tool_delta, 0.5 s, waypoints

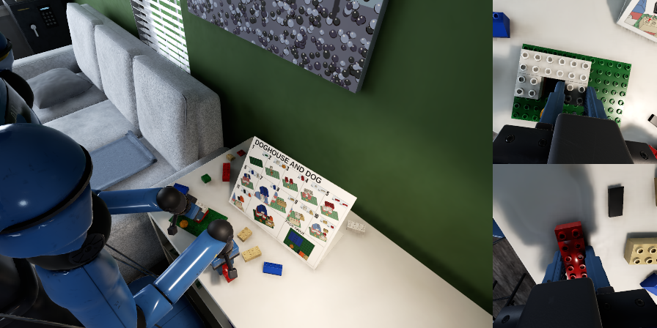R -78 959 443, 0 100 0, 83 0 56, 30. L -193 929 640, 22 90 38, 86 0 -51, 30. Base. Camera 978, 0 72 70, 100 0 0

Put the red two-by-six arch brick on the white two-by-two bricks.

R501501498500500500470 L501500499500499500511 B500500500
